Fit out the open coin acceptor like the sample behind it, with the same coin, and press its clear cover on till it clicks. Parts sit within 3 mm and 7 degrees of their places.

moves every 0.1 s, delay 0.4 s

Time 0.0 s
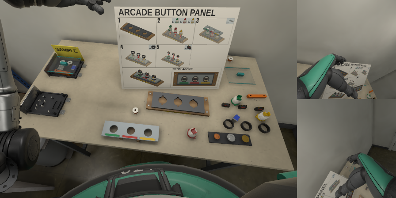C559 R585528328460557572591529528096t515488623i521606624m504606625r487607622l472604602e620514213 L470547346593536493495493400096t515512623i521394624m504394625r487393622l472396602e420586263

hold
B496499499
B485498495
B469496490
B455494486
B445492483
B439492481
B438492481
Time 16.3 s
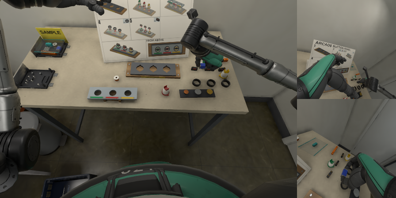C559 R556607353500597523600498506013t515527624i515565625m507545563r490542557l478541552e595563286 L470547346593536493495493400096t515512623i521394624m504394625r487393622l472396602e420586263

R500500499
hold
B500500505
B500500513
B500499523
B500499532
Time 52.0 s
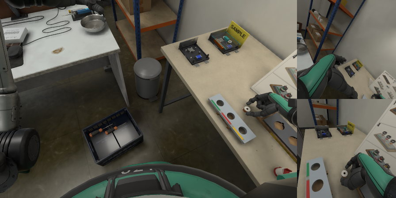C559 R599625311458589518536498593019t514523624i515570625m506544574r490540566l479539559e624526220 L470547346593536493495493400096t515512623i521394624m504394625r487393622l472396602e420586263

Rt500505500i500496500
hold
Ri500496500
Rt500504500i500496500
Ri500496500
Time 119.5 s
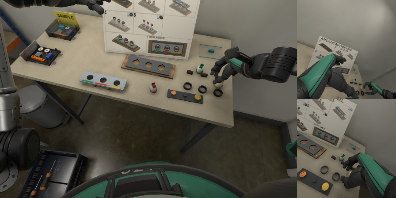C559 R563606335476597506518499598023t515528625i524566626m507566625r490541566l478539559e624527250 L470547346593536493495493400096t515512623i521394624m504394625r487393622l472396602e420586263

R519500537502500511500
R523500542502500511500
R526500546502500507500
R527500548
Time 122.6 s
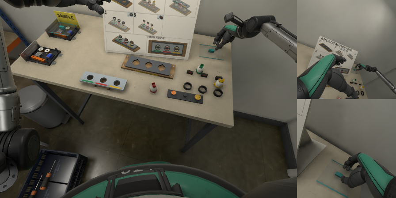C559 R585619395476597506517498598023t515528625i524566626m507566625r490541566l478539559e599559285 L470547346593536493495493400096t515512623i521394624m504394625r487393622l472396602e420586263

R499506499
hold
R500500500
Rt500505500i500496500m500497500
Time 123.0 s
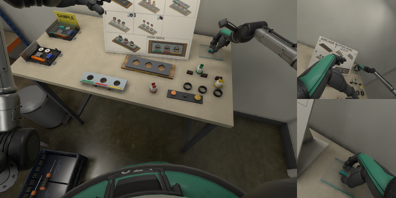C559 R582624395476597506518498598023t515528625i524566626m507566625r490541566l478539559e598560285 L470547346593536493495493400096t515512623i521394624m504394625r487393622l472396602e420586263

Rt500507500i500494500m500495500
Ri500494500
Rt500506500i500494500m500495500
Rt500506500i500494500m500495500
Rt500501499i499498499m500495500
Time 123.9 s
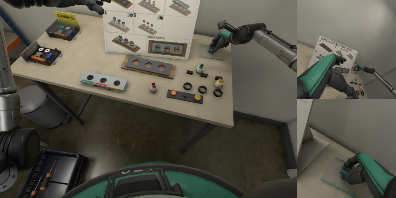C559 R582625394476597506518498598009t515535626i525559626m507559626r490541566l478539559e597561285 L470547346593536493495493400096t515512623i521394624m504394625r487393622l472396602e420586263

Rl501500497
R500496501m500495498r500500497l500500498
R500492500r500500497l500500498
R500486500r500500497l500500498
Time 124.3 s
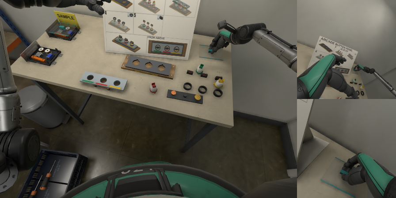C559 R582625394476597506518498598008t515536625i524558626m506558625r490541564l479540558e597561285 L470547346593536493495493400096t515512623i521394624m504394625r487393622l472396602e420586263

R501482500
R500478500r500500497l500501498
R500478500
R500485500r500501497l500501498
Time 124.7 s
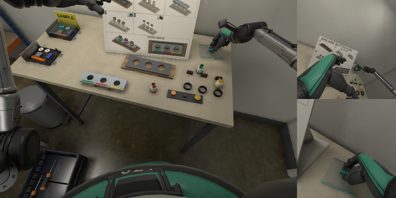C559 R582623394476597506518498598007t514536625i524558626m506559625r490541561l479540556e597560285 L470547346593536493495493400096t515512623i521394624m504394625r487393622l472396602e420586263

R500494500499500500500
Rt503514496m499494497l500501498
Rr499501499
hold
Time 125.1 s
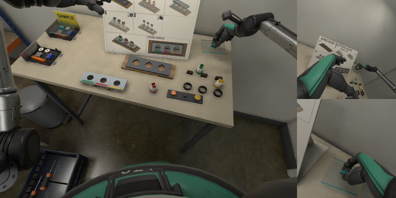C559 R582615394476597507518498598007t514536625i524558626m507559625r490541558l479541553e600558284 L470547346593536493495493400096t515512623i521394624m504394625r487393622l472396602e420586263

R498497497
R497494492501500501500
R495490482501500504500
R492486470502500509500
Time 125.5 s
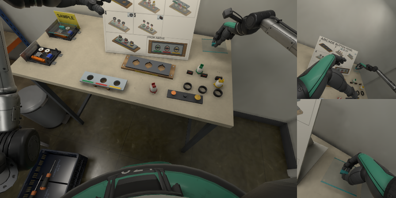C559 R582615394476597506518499598007t514536625i524558626m506559625r490542556l478542551e600557284 L470547346593536493495493400096t515512623i521394624m504394625r487393622l472396602e420586263

R488484458502500511500
R485484450501500510500
R482487446500499507500
R480492444
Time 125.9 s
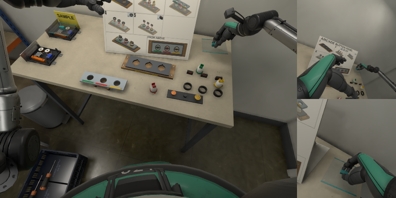C559 R580611388472596507518498598007t515536625i524558626m506559625r490542556l478542551e607556278 L470547346593536493495493400096t515512623i521394624m504394625r487393622l472396602e420586263

R480496443
R480498443499499500500
R480499447498499497500
R481499454497499491500
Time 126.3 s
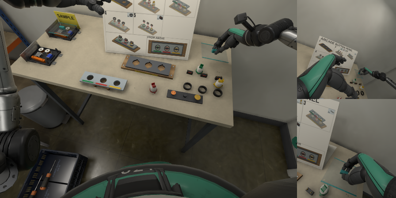C559 R574606371463593509518497598007t515536625i524558626m506559625r490542556l478542551e616549266 L470547346593536493495493400096t515512623i521394624m504394625r487393622l472396602e420586263

R484499462498500489500
R488499468498500492500
R491499475499500496500
R494499483499500498500
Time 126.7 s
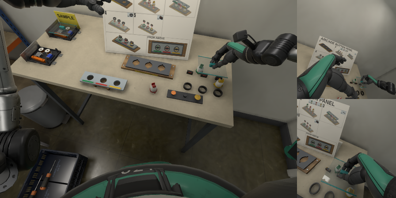C559 R565606348468595508518498598007t515536625i524558626m506559625r490542556l478542551e623534254 L470547346593536493495493400096t515512623i521394624m504394625r487393622l472396602e420586263

R496500490
hold
R500500499
Ri498492497r500501499
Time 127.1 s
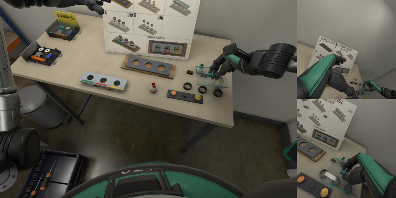C559 R562606337476597507518497598007t515536625i524558626m506559625r490542556l478542551e624530251 L470547346593536493495493400096t515512623i521394624m504394625r487393622l472396602e420586263

hold
hold
B501501505
B504503515
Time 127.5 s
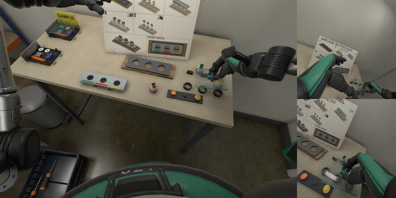C559 R561606336476597506518498598007t515536625i524558626m506559625r490542556l478542551e624529251 L470547346593536493495493400096t515512623i521394624m504394625r487393622l472396602e420586263

B506506527
B509508539
B511511549
B514513559
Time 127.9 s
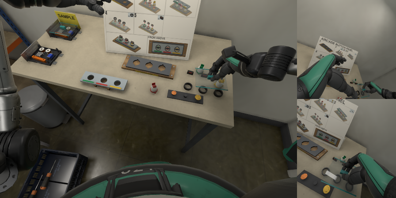C559 R561606336476597506518498598007t514536625i524558626m506559625r490543556l478542551e624529251 L470547346593536493495493400096t515512623i521394624m504394625r487393622l472396602e420586263

B515515567
B516516575
B517517580
R499499499 B518518584
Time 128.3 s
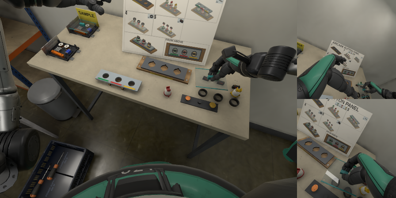C559 R561606336476597506518498598007t514536625i524558626m506559625r490543556l478542551e625529248 L470547346593536493495493400096t515512623i521394624m504394625r487393622l472396602e422586264

B519519586
B519519587
B518519585
B518518582
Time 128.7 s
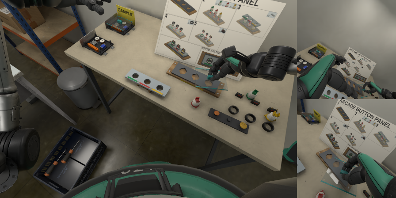C559 R561606336476597506518498598007t514536625i524558626m506559625r490543556l478542551e626529247 L470547346593536493495493400096t515512623i521394624m504394625r487393622l472396602e422586264

B517517577
B516515570
B513514562
B512511553
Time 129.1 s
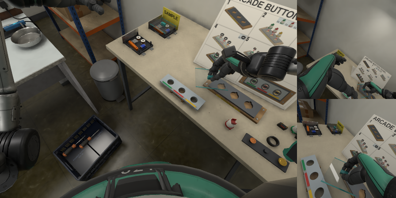C559 R561606336476597506518498598007t514536625i524558626m506559625r490543556l478542551e624529251 L470547346593536493495493400096t515512623i521394624m504394625r487393622l472396602e420586262

B509509543
B508507532
B505505520
hold
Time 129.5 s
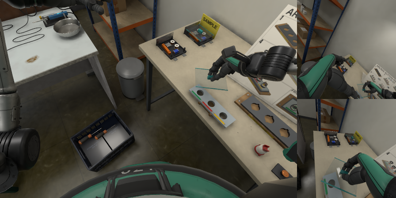C559 R561606336476597506518498598007t514536625i524558626m506559625r490543556l478542551e624529251 L470547346593536493495493400096t515512623i521394624m504394625r487393622l472396602e421586262

hold
hold
hold
hold
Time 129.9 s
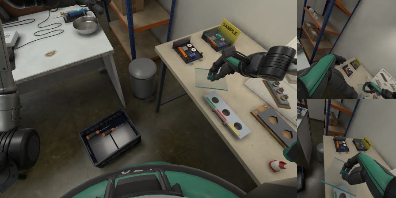C559 R561606336477597506518498598007t514536625i524558626m506559625r490543556l478542551e625529251 L470547346593536493495493400096t515512623i521394624m504394625r487393622l472396602e421586263

hold
hold
hold
R500499501
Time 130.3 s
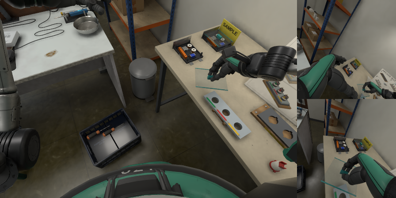C559 R561606336476597506518498598007t514536625i524558626m506559625r490543556l478542551e624529251 L470547346593536493495493400096t515512623i521394624m504394625r487393622l472396602e420586263

R500500506500502500500
R500500514500505501500
R499500525501509503500
R499500532502512505500
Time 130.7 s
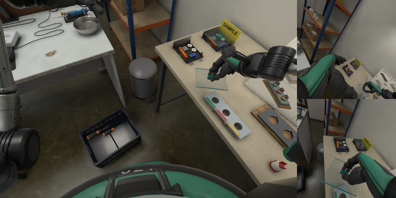C559 R561606336476597506518498598007t514536625i524558626m506559625r490543556l478542551e624529251 L470547346593536493495493400096t515512623i521394624m504394625r487393622l472396602e420586263

R497500530503514507500
R494499525503517507500
R492499526502519505500
R492499531502520502500
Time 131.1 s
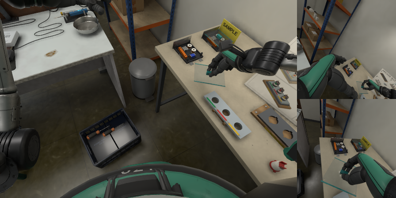C559 R561606343474596509526498597007t514536625i524558626m506559625r490543556l478542551e623534254 L470547346593536493495493400096t515512623i521394624m504394625r487393622l472396602e420586263

R493499537502520500500
R493500539501521500500
R493500540500521500500
R492501540500521499500e461525537
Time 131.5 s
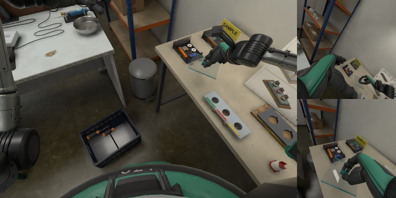C559 R559606356470593520551498586007t514536625i524558626m506559625r490543556l478542551e617550262 L470547346593536493495493400096t515512623i521394624m504394625r487393622l472396602e420586263

R492501539499520497500
R492502538498519496500
R493503535496518495500
R494504531494516495500
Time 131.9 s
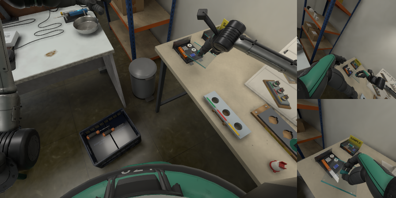C559 R557606370475593526571499571007t514536625i524558626m506559625r490543556l478542551e608561272 L470547346593536493495493400096t515512623i521394624m504394625r487393622l472396602e420586263

R496505525495513496500
R497506519496511497500
R499507511498508498500
R499505506499505499500
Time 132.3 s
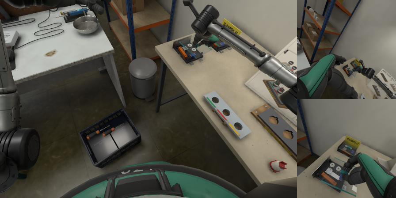C559 R554608384486595527586498550007t514536625i524558626m506559625r490543556l478542551e590567287 L470547346593536493495493400096t515512623i521394624m504394625r487393622l472396602e420586263

R500503502
hold
R500500499501500499500
hold
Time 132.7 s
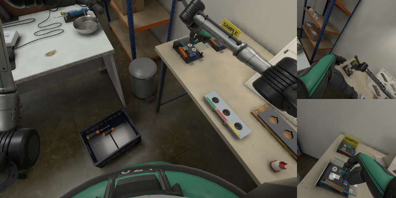C559 R553611391493597523593498538007t514536625i524558626m506559625r490543556l478542551e575566296 L470547346593536493495493400096t515512623i521394624m504394625r487393622l472396602e420586263

hold
hold
hold
hold
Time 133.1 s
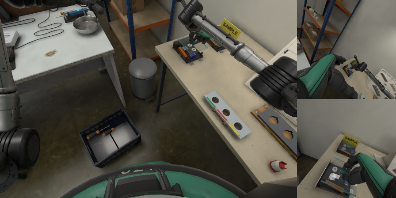C559 R553611391494597523593497537007t514536625i524558626m506559625r490543556l478542551e574566296 L470547346593536493495493400096t515512623i521394624m504394625r487393622l472396602e420586263

hold
R499500501
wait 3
R500501499500499501500t501514495i498491497m500495498
R499504499500498501500
R499509500500498501500
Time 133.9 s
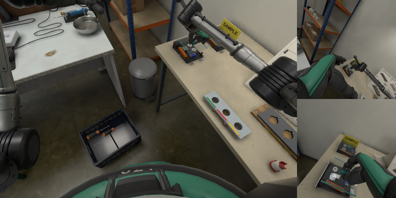C559 R553611392494597523593497537007t514536625i524558626m506559625r490543556l478542551e574566296 L470547346593536493495493400096t515512623i521394624m504394625r487393622l472396602e420586263

R498512500500498501500
R498509500500498501500
R499503500500498501500
hold
hold
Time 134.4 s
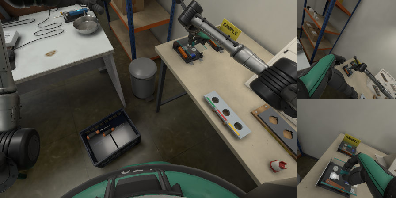C559 R552614392492597523592498539007t513536625i524557626m506559625r490543556l478542551e574567295 L470547346593536493495493400096t515512623i521394624m504394625r487393622l472396602e420586263

hold
Rt503514496
hold
hold
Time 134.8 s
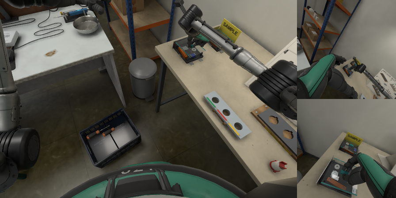C559 R552615392491597523591499541007t513536625i524557626m506559625r490543556l478542551e575567295 L470547346593536493495493400096t515512623i521394624m504394625r487393622l472396602e420586263

R500505502500502500500
R499509504500505500500
R498509503
R499505501
R501502500500498500500
